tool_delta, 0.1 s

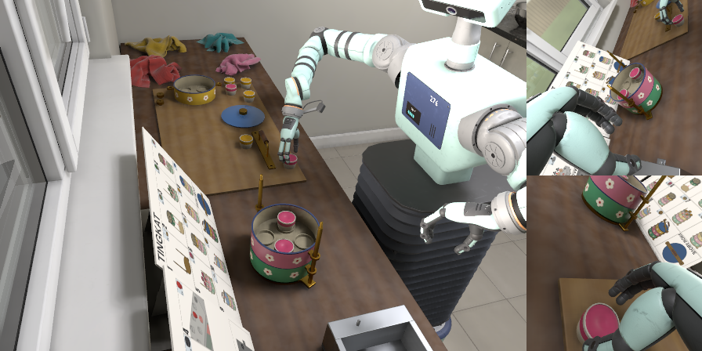R 126 739 1037, 15 98 -9, -48 0 -87, 53, tips 13 6 104, 18 72 105, 3 72 106. L 346 522 490, -7 100 4, 86 9 -50, 38, tips 13 -14 104, 18 -65 105, 4 -65 105. Base. Camera 796, 3 62 78, 100 -5 0

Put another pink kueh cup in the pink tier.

R497500514500500500501t500500500i500500500m500500500 L500500500500500500501t500500500i500500500m500500500 B500500500
